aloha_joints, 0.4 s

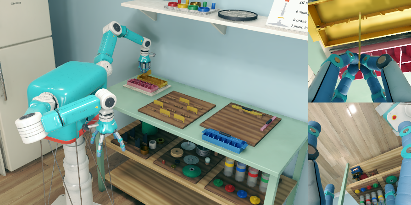R joints 86 82 -61 117 109 -98 -34, 391 -314 206, 0 0 -100, 0 100 0, 126, tips 0 -73 123, 72 0 123, 0 72 123, -72 0 123. L joints 39 132 -91 81 -39 60 -41, 112 767 109, 0 0 -100, 96 27 0, 1, tips 0 6 122, 7 0 122, 0 -8 122, -7 0 123. Torso joints 398. Base. Camera 989 -1382 1006, -31 84 -44, 93 36 2
[0.672, 2.304, -1.597, 1.422, -0.682, 1.052, -0.708, 0.00, 0.000, 0.006, 0.122, 0.007, 0.000, 0.122, 0.000, -0.008, 0.122, -0.007, 0.000, 0.123, 1.501, 1.430, -1.057, 2.034, 1.900, -1.715, -0.591, 1.00, 0.000, -0.073, 0.123, 0.072, 0.000, 0.123, 0.000, 0.072, 0.123, -0.072, 0.000, 0.123, 0.398, 0.000, 0.000, 0.000]

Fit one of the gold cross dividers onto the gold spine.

[0.671, 2.227, -1.727, 1.255, -0.564, 1.056, -0.689, 0.00, 0.000, -0.014, 0.108, -0.020, 0.001, 0.101, 0.000, 0.019, 0.101, 0.021, 0.001, 0.099, 1.501, 1.430, -1.057, 2.034, 1.899, -1.715, -0.592, 1.00, 0.000, -0.073, 0.123, 0.072, 0.000, 0.123, 0.000, 0.072, 0.123, -0.072, 0.000, 0.123, 0.398, 0.000, 0.000, 0.000]
